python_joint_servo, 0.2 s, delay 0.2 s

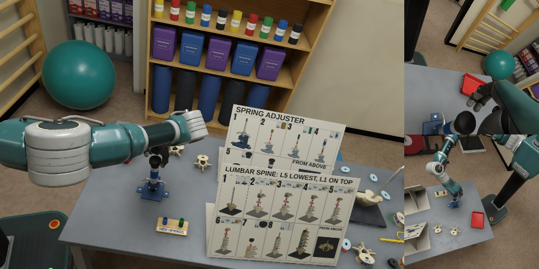R joints 106 35 -124 72 -31 77 77, 549 -136 185, 0 0 -100, -54 84 0, 49, tips 15 15 124, 24 79 125, 6 79 125, -10 40 66, -21 39 60. Torso joints 665. Base. Camera 427 -709 846, 31 67 -67, 95 -27 16
arm.servo_j([1.856, 0.616, -2.161, 1.264, -0.549, 1.348, 1.337])
arm.gripper.move(0.049)
arm.move_thumb(0.015, 0.015, 0.124)
arm.move_index(0.024, 0.079, 0.125)
arm.move_middle(0.006, 0.079, 0.125)
arm.move_ring(-0.010, 0.040, 0.066)
arm.move_little(-0.021, 0.039, 0.060)
torso.move(0.665)
base.move(0.000, 0.000, 0.000)

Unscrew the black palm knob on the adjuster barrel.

arm.servo_j([1.896, 0.737, -2.192, 1.444, -0.578, 1.039, 1.679])
arm.gripper.move(0.048)
arm.move_middle(0.006, 0.079, 0.126)
arm.move_ring(-0.010, 0.040, 0.067)
arm.move_little(-0.021, 0.039, 0.059)
